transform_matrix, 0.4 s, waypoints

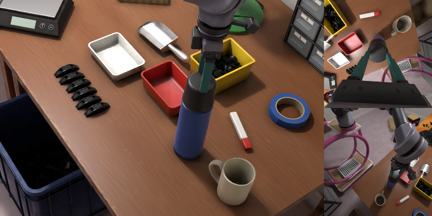R 98 -811 277, 0 0 -100, -82 57 0, 50. Camera -489 -196 1145, 49 -42 -76, -57 -82 9
matrix: -0.565 -0.825 -0.003 0.098 -0.825 0.565 -0.004 -0.811 0.005 0.000 -1.000 0.277; gripper: 0.050

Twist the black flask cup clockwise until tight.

matrix: -0.657 -0.754 0.001 0.099 -0.754 0.657 0.005 -0.809 -0.004 0.002 -1.000 0.251
